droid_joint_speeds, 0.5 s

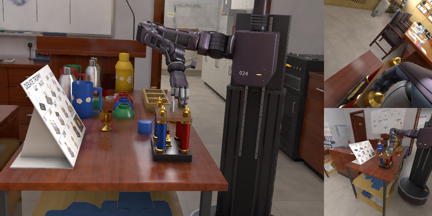R joints 118 73 -126 129 73 -45 30, 425 -199 928, 0 0 -100, 84 55 0, 24, tips 13 19 105, 20 55 105, 5 56 105, -9 34 55, -18 33 50. Torso joints 610. Base. Camera 1763 229 1245, -91 -34 -23, -36 93 5

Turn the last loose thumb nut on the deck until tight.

[0.00, 0.01, 0.00, 0.01, 0.00, 0.00, 0.00, 0.94, 0.002, 0.026, -0.005, -0.001, -0.018, -0.005, 0.000, -0.017, -0.004, 0.000, 0.000, 0.000, 0.000, 0.000, -0.002, 0.000, 0.000, 0.000, 0.000]
